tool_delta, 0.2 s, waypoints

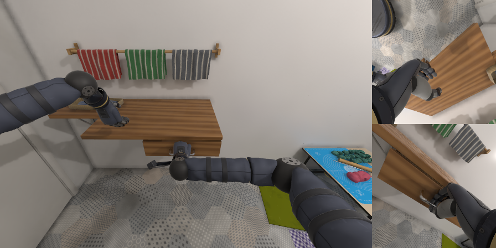R -34 493 482, 0 88 47, 0 -47 88, 4, tips 15 41 124, 20 60 125, 4 61 126, -13 61 122, -28 56 109. L -288 282 525, 8 35 93, 3 -94 34, 34, tips 15 -22 124, 21 -71 126, 4 -71 125, -12 -72 122, -27 -74 109. Base. Head 0 33. Camera 1217, 0 55 84, 100 0 0

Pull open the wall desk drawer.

R499481488501500500496t503525488i500484493m500492496r501496498l500501500 L499501499500500500500t500500500i500500500m500500500r500500500l500500500 B500500500
